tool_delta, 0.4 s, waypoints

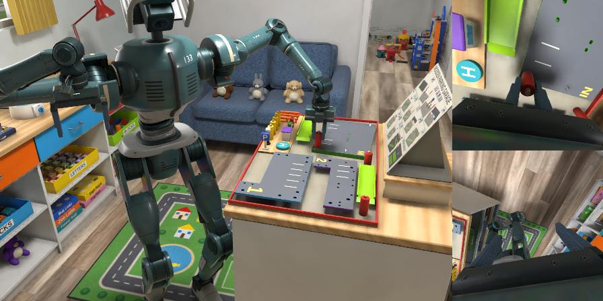R -397 453 1030, -1 100 0, -95 -1 -32, 110. L 344 726 1508, 1 100 0, 95 -1 -30, 26. Base. Camera 800, -1 46 89, 100 3 0

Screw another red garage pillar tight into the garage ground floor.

R500500500 L500501500499499599492 B500500500
